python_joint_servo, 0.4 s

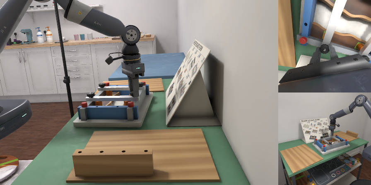R joints -22 54 63 0 63 168, 584 213 99, 0 0 -100, -57 82 0, 29. Torso joints 509. Base. Camera 788 -716 379, -19 94 -28, 98 17 -7
arm.servo_j([-0.386, 0.945, 1.094, -0.002, 1.100, 2.926])
arm.gripper.move(0.029)
torso.move(0.509)
base.move(0.000, 0.000, 0.000)

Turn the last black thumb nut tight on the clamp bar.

arm.servo_j([-0.385, 0.946, 1.092, -0.002, 1.101, 2.308])
arm.gripper.move(0.044)
